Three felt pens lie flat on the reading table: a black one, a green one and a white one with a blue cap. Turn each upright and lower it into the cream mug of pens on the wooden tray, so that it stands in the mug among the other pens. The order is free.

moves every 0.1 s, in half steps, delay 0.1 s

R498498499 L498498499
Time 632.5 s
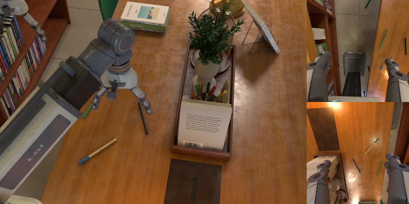C549 R486705420500600500401500517126t500425646i512574647m488574647e469655404 L401699489499600500599501484126t500575645i512426647m488426647e389647469

R498494499 L498494499
R498484499e500486500 L499484497e500486500
R499468497e500472500 L499468497e500470500
R499456497e500460500 L499456497e500458500
R499448497e500452500 L498448499e500452500
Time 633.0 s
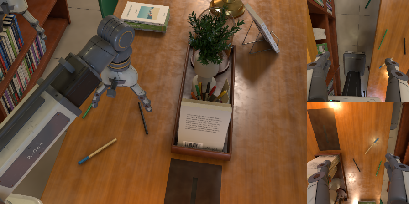C549 R486700420500600500401500517126t500425646i512574647m488574647e469649404 L401694489499600500599501484126t500575645i512426647m488426647e389641468

R498450499e500454500 L498450499e500452500
R498452499e500456500 L498452499e499454502
R498454499e500456500 L499454497e500456500
R499452497e500456500 L499452497e500454500
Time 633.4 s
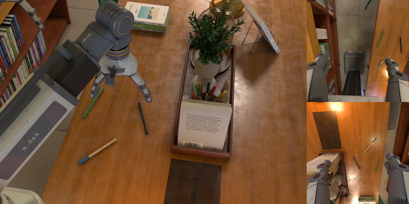C549 R486690420500600500401500517126t500425646i512574647m488574647e469639404 L401684489499600500599501484126t500575645i512426647m488426647e389631469

R499454497e500458500 L499454497e500456500
R499456497e500460500 L498456499e499458502
R498460499e498462499 L498460499e499460502
R498456499e500460500 L498458499e500458500
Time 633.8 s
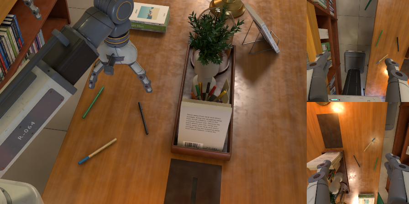C549 R486681420500600500401500517126t500425646i512574647m488574647e469630404 L401675489499600500599501484126t500575645i512426647m488426647e389622469

R498456499e500460500 L499456497e500458500
R499460497e500464500 L497460497e498462499
R499466497e498468499 L498466499e500466500
R498476499e498476499 L498476499e499476502
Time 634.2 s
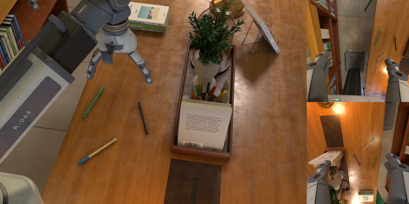C549 R486673420500600500401500517126t500425646i512574647m488574647e469622404 L401667489499600500599501484126t500575645i512426647m488426647e389614469

R498488499
hold
hold
hold
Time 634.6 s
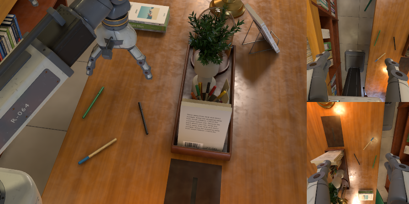C549 R486671420500600500401500517126t500425646i512574647m488574647e469621404 L401665489499600500599501484126t500575645i512426647m488426647e389613469

hold
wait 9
R495506498500504500500t500505500i500495500m500495500
R490518498499510497500t500512500i500488500m500488500
R485532500497522497500t500511500i500489500m500489500
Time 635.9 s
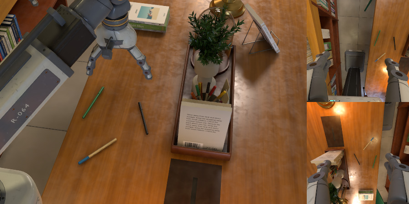C549 R485672420500600500402500519125t500428646i512570647m488570647e468623404 L401665489499600500599501484126t500575645i512426647m488426647e389613469

R482540501497536497500t500510499i500490499m500490499
R480548500496550494500t500507499i500490499m500490499
R478554501496560494500t500506500i500489500m500489500
R477556503496564494500t500506500i500488500m500488500
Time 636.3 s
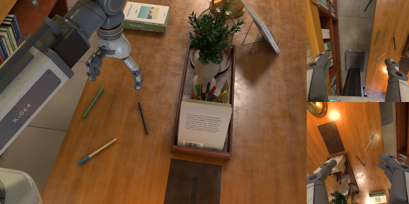C549 R482682420503600497411504546097t500441645i512555646m488555646e463632405 L401665489499600500599501484126t500575645i512426647m488426647e389613469

R479554502498566495500t500507500i500487496m500487496
R479552502498568495500t500508500i500488492m500488492
R479554502499568493500t500508500i500487485m500487485
R479554502501568494500t500508498i500488488m500488488
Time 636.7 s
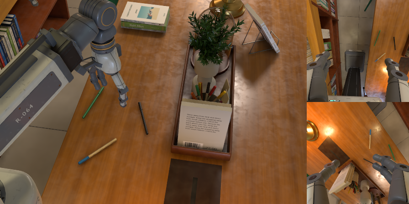C549 R478694421504600492444509582072t500450646i512539641m488539641e459641407 L401665489499600500599501484126t500575645i512426647m488426647e389613469

R479554502500568496500t500509494i500489493m500489493
R479554502500568496500t500509490i500490497m500490497
R477556503500566496500t500512486i500494499m500494499
R477556503500566496500t500511490i500495500m500495500
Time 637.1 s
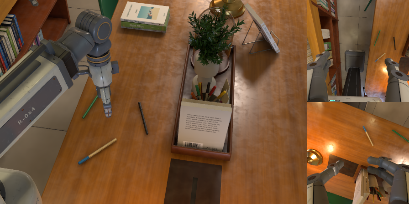C549 R474707422504599490490511599046t500462638i512525631m488525631e456651408 L401665489499600500599501484126t500575645i512426647m488426647e389613469

R478556501500568496500t500509494i500495500m500495500
R478556501500568496500t500506498
R478556501500566496500t500505500i500497500m500497500
R478556501498566495500t500508500
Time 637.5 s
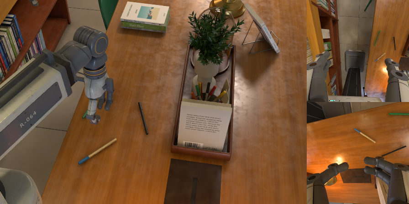C549 R469719423501599487538511592030t500473629i512520631m488520631e453661410 L401665489499600500599501484126t500575645i512426647m488426647e389613469

R478558499498568495500t500505499i500498499m500498499
R478558499499568493500t500502500i500499500m500499500
R478556499499566493500t500501499i500498499m500498499
R478554499499566493500t500505498i500495498m500495498
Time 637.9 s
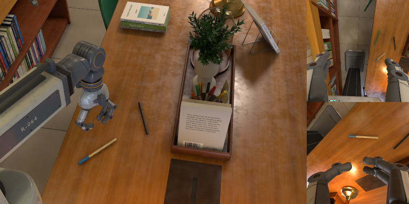C549 R465732423499599486577510563023t500478629i512518630m488518630e451671411 L401665489499600500599501484126t500575645i512426647m488426647e389613469

R477554498500568491500t500501500i500499500m500499500
R477554498500568491500t500500501i500502501m500502501
R477554497500566491500
R477554497500566491500
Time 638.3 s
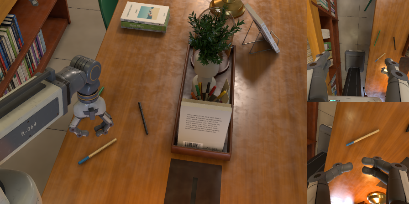C549 R460745423498599485598505519020t500480629i512517630m488517630e448680411 L401665489499600500599501484126t500575645i512426647m488426647e389613469

R477552497500568491500
R476552496501568492500
R476552494501566492500
R477552492503566493500
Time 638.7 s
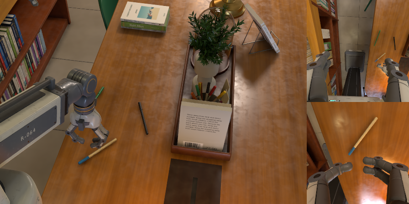C549 R455756422497599486595499470021t500480629i512518630m488518630e445689410 L401665489499600500599501484126t500575645i512426647m488426647e389613469

R477552492503564493500
R477548492502556495500
R480542491503546497500
R487532490503530499500
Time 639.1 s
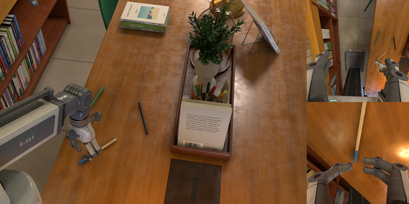C549 R451768421496599489574496433021t500480629i512518630m488518630e442697407 L401665489499600500599501484126t500575645i512426647m488426647e389613469

R491522490500516500500
R494510493500506500500
R496502498
hold
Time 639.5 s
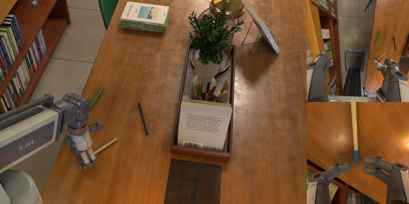C549 R449772420495599490566496425021t500480629i512518630m488518630e441700406 L401665489499600500599501484126t500575645i512426647m488426647e389613469

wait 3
R501496498
R499494497
hold
hold
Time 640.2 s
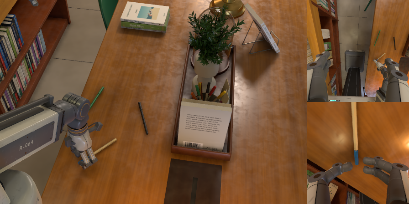C549 R449772420495599490566496425021t500480629i512518630m488518630e441700406 L401665489499600500599501484126t500575645i512426647m488426647e389613469

R500498500
hold
R500500500503502499500
R497504501
R497508501503502497500
R498510504505504498500
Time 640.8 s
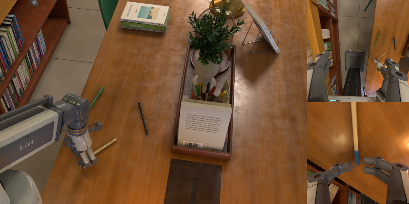C549 R449773420496600492565497424021t500480629i512518630m488518630e440700405 L401665489499600500599501484126t500575645i512426647m488426647e389613469

R498510504505504498500
R499508502
R498508499501500498500
R499508497
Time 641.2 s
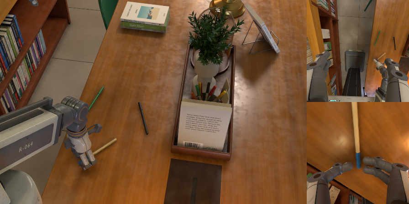C549 R449775421497600494564498423021t500480629i512518630m488518630e440702405 L401665489499600500599501484126t500575645i512426647m488426647e389613469

R499508497
R499510497
R499510497
R498498499
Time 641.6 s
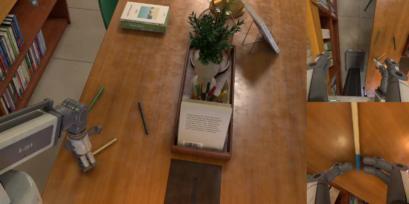C549 R449777421497600494564497423021t500480629i512518630m488518630e440704405 L401665489499600500599501484126t500575645i512426647m488426647e389613469

hold
Rt500500501
R501498498
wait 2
R498502499
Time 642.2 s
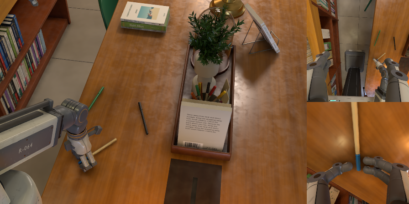C549 R449777421497600494564497423021t500480629i512519630m488518630e440703405 L401665489499600500599501484126t500575645i512426647m488426647e389613469

R498504499t500504500i500496500m500496500
Rt500505500m500495500
Ri500496501m500495500
Rt500503501i500496501m500495500
Rt500502501i500496501m500495500
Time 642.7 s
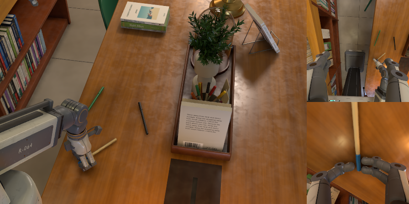C549 R449777421497600495564497423013t500485629i512515630m488514631e440704405 L401665489499600500599501484126t500575645i512426647m488426647e389613469

Rt500502501i500496501m500495500
Rt500503501i500496501m500495500
Rt500499501i500496501m500495500
Rt500499500i500500501m500499499
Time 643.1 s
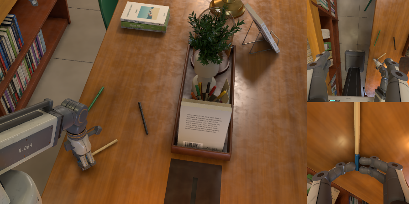C549 R449777421497600495564497423006t500486629i512510630m488508631e440703405 L401665489499600500599501484126t500575645i512426647m488426647e389613469

Rt500503498i500498499m500497498
Rt500507496i500496497m500495496
Rt500509495i500494497m500493496
Rt500508496
Ri500494498
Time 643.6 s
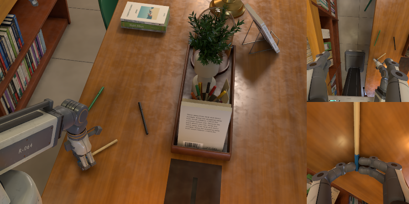C549 R449777421497600494564497423004t500488628i512509629m488508630e440704405 L401665489499600500599501484126t500575645i512426647m488426647e389613469

Rt500508497
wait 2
R503492503498498499500
R509482509496494500500
R519464517486486498500t500508496i500493497m500491496
R531450524476476496500
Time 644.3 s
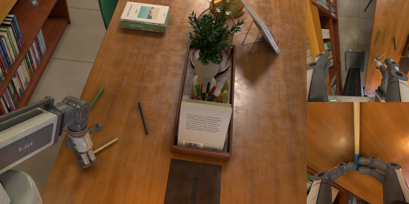C549 R450775422498600492566495425003t500488629i512509630m488508630e440703406 L401665489499600500599501484126t500575645i512426647m488426647e389613469

R543438532466468494500t500509495i500493497
R553430534460464491500
R558426532457464490500
R561426531454464486500
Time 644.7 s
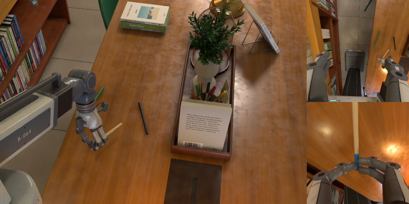C549 R462760429509593464582472450003t500488629i512508630m488507631e446695429 L401665489499600500599501484126t500575645i512426647m488426647e389613469

R562426532454464486500
R562428532454464486500
R561430531454464486500
R558430532452464485500
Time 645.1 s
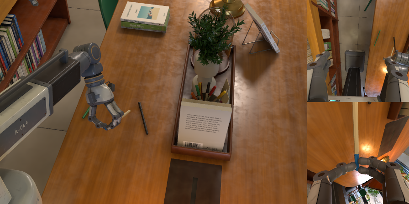C549 R474746434527577443587455481003t500488629i512508630m488507631e447693444 L401665489499600500599501484126t500575645i512426647m488426647e389613469

R557432534452464485500
R557434534451464487500
R556434531450464489500
R554434531450462489500
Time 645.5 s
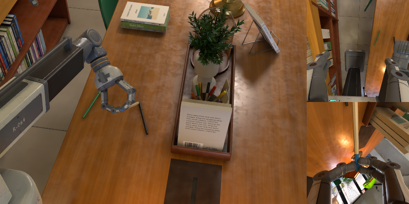C549 R489729442553547429581448526003t500488629i512508630m488507631e448695462 L401665489499600500599501484126t500575645i512426647m488426647e389613469

R552434530450462489500
R555432529451464487500
R558430528449466486500
R559428526449466486500
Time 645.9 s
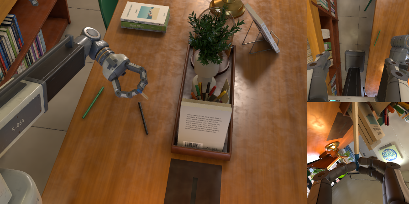C549 R501715449573517434566458563003t500488629i512508630m488507631e448698466 L401665489499600500599501484126t500575645i512426647m488426647e389613469

R560430527450466485500
R563432526451468483500
R565438526449468482500
R567446527449468482500
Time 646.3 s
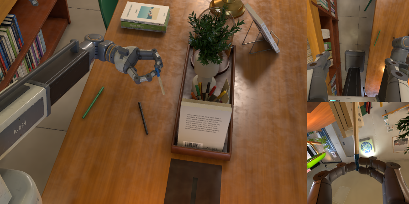C549 R515700455587487452545480587003t500488629i512508630m488507631e452701462 L401665489499600500599501484126t500575645i512426647m488426647e389613469

R572458530451466483500
R575474529453466483500
R570494524457470488500
R560508518466474492500
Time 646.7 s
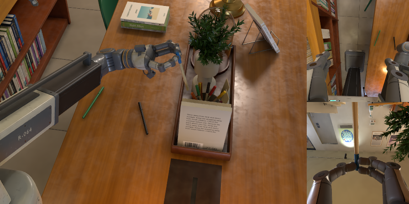C549 R531694462592465481523509597003t500488629i512508630m488507631e463707453 L401665489499600500599501484126t500575645i512426647m488426647e389613469

R543512510477482497500
R529510504487490499500
R513504499496494500500
hold
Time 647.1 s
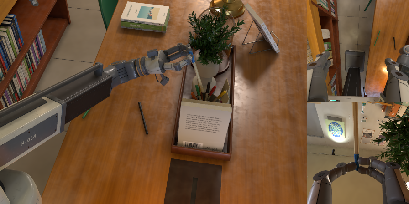C549 R538697464592462493515519597003t500488629i512508630m488507631e469711448 L401665489499600500599501484126t500575645i512426647m488426647e389613469

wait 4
R499496497
hold
R497496497
hold
hold
hold
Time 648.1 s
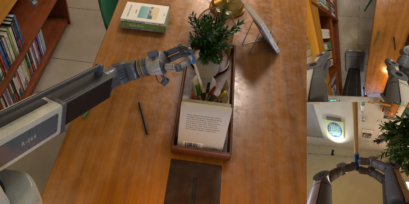C549 R538696464592462494514519597003t500488629i512508630m488507631e468710447 L401665489499600500599501484126t500575645i512426647m488426647e389613469

R502502496497502501500t500510494m500492496
R504510495496504500500
R502526496496502500500
R499540497
R499548497
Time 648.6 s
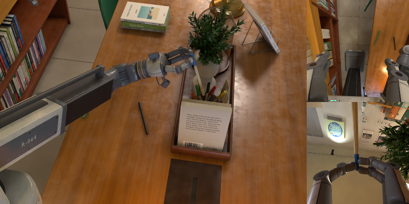C549 R538701464592463494516522596003t500488629i512508630m488508631e469715448 L401665489499600500599501484126t500575645i512426647m488426647e389613469

R499554497
R499552497
R499550497
R499544497
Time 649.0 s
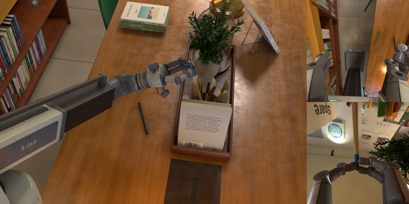C549 R538712464592462494516522596003t500488629i512508630m488508631e469726448 L401665489499600500599501484126t500575645i512426647m488426647e389613469

R499542497
R498540499
R498536499
R499526497
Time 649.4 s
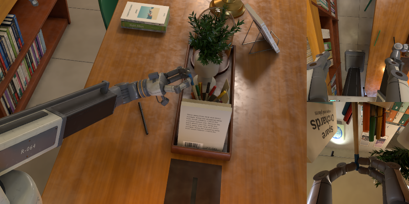C549 R538721464592462494516522596003t500488629i512508630m488508631e470732448 L401665489499600500599501484126t500575645i512426647m488426647e389613469

R499516497
R499508497
hold
hold
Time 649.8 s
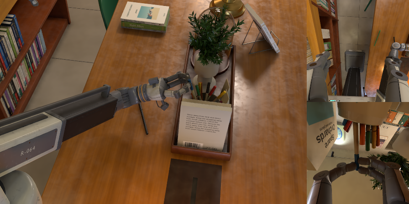C549 R538726464592462494516522596003t500488629i512508630m488508631e470736449 L401665489499600500599501484126t500575645i512426647m488426647e389613469

hold
R501498498
R501500498
R501504498
R501506498
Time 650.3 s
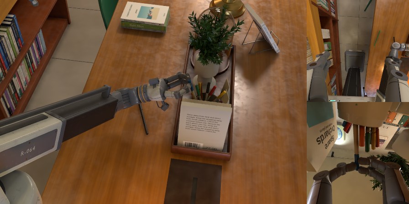C549 R539727464592463494516522596003t500488629i512508630m488508631e470737449 L401665489499600500599501484126t500575645i512426647m488426647e389613469

R503508497
R503506497
R503506497
R501506498499500502500
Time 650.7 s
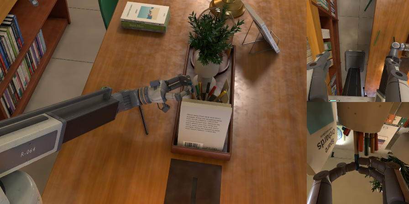C549 R540729463592462494516522596003t500488629i512508630m488508631e471739449 L401665489499600500599501484126t500575645i512426647m488426647e389613469

R503506499
R503504497501500503500
R503506497501500503500
R503506497500500504500
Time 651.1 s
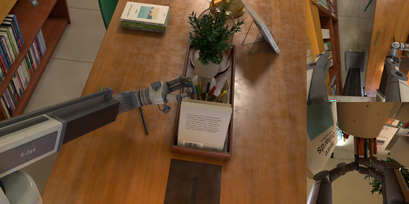C549 R540731463593464494515522596003t500488629i512508630m488508631e471740449 L401665489499600500599501484126t500575645i512426647m488426647e389613469

R505506498500500504500
R503504497501502503500
R503506499501502503500
R503508499500500504500
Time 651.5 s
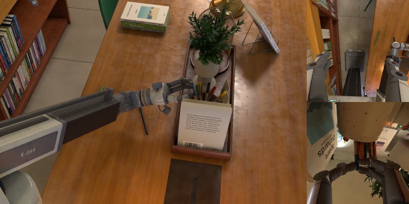C549 R541732463594466493515522596003t500488629i512508630m488508631e472740449 L401665489499600500599501484126t500575645i512426647m488426647e389613469

R499498497500500500500
R499496497500500500500
hold
hold
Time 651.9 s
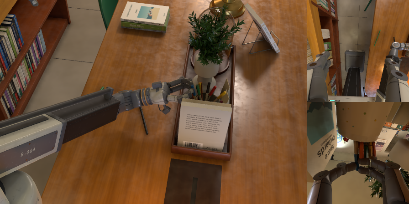C549 R541732463594467493515522596003t500488629i512508630m488508631e472739449 L401665489499600500599501484126t500575645i512426647m488426647e389613469

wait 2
R500498496t500508494i500495498m500493497
Rt500504498i500498499m500497499
R499498497t500499500i500501500m500501500
Rt500498500i500502500m500502500
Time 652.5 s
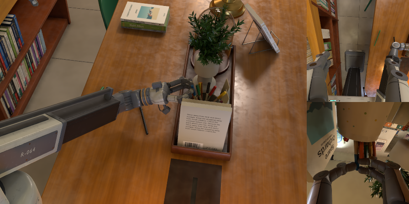C549 R541732463594467493515522596003t500488630i512508630m488508631e472739449 L401665489499600500599501484126t500575645i512426647m488426647e389613469

Rt500497500i500503500m500503500
Rt500496500i500504500m500504500
Rt500496500i500507500m500507500
Rt500498499i500507500m500505499
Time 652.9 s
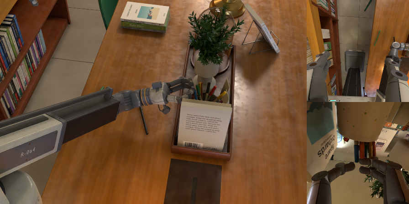C549 R541732463594467493515522596009t500485630i512511630m488511631e472739449 L401665489499600500599501484126t500575645i512426647m488426647e389613469

Ri500506500
Ri500504501
Ri500503501
R498496499t500500501
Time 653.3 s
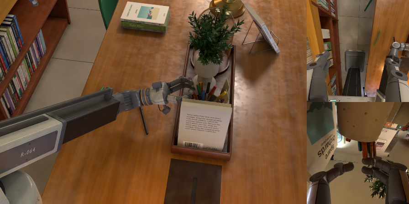C549 R541732463594467493515522596016t500483629i512517630m488515630e472739449 L401665489499600500599501484126t500575645i512426647m488426647e389613469

R496494500
hold
Ri500500501
Ri500498500
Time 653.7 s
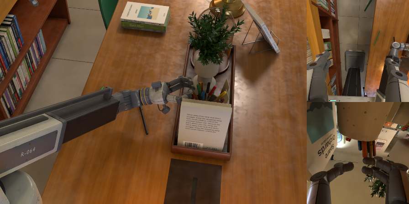C549 R541732463594467493515522596017t500483630i512519631m488516630e471739449 L401665489499600500599501484126t500575645i512426647m488426647e389613469

Ri500497500
hold
R492494499498498504500
R482490501495496507500
